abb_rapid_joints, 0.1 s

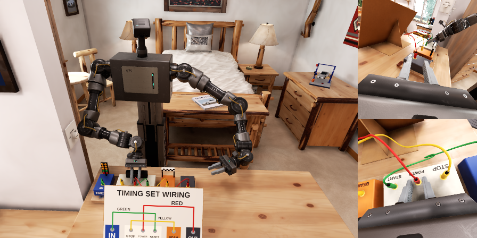R joints 43 7 -83 90 -7 -81 -93, 536 36 907, 68 5 -73, 7 -100 0, 26. L joints 32 65 -82 63 24 68 -115, 469 446 962, 40 -90 -16, -91 -40 0, 30. Torso joints 881. Base. Camera 1357 321 1796, -86 -6 -51, -8 100 2
T_ROB_R: MoveAbsJ [42.6,7.1,-83.2,90.4,-6.7,-80.6,-92.7], vmax, fine, tool0;
T_ROB_R: g_MoveTo 25.7;
T_ROB_L: MoveAbsJ [31.7,65.0,-81.7,63.1,24.4,68.1,-114.9], vmax, fine, tool0;
T_ROB_L: g_MoveTo 29.6;
Set_torso [881.5];
Set_base [0.0,0.0,0.0];

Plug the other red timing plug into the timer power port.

T_ROB_R: MoveAbsJ [42.6,7.1,-83.1,90.6,-6.7,-80.8,-92.7], vmax, fine, tool0;
T_ROB_R: g_MoveTo 27.2;
